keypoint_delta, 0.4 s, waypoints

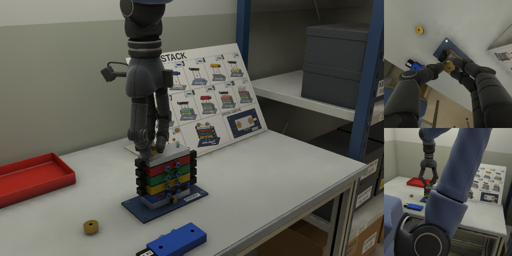R -84 286 650, 0 100 0, 25 0 97, 15, tips 0 -20 177, 15 19 178, -15 16 177. Base. Camera 427, 0 36 93, 100 0 0

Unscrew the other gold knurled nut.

R501499501518500517482500484t500517493i500484494m500491497 B500500500
